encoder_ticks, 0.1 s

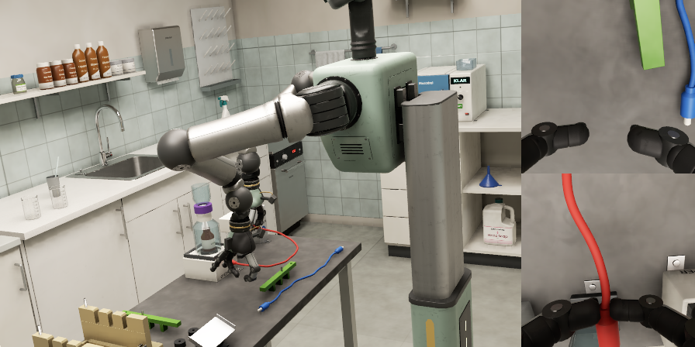R joints 90 23 -117 92 -62 -3 69, 530 -127 105, 3 0 -100, 1 100 0, 4, tips 0 -14 129, 23 77 145, 0 8 130, -23 77 145. L joints 81 31 -116 113 -68 -22 154, 407 159 69, 5 7 -100, -96 29 -3, 27, tips 0 23 129, 23 -102 129, 0 -21 130, -23 -102 129. Torso joints 928. Base. Camera -561 1554 792, 51 -82 -24, -86 -50 -11
3069,2315,714,3092,1342,2014,2828,4,0,-14,129,23,77,145,0,8,130,-23,77,145,2974,2402,725,3330,1280,1796,3796,27,0,23,129,23,-102,129,0,-21,130,-23,-102,129,928,0,0,2048

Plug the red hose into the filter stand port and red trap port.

3067,2302,717,3058,1339,2032,2814,0,0,-2,121,23,77,145,0,-11,118,-23,77,145,2974,2402,725,3330,1280,1796,3796,27,0,24,129,23,-102,129,0,-21,131,-23,-102,130,928,0,0,2048
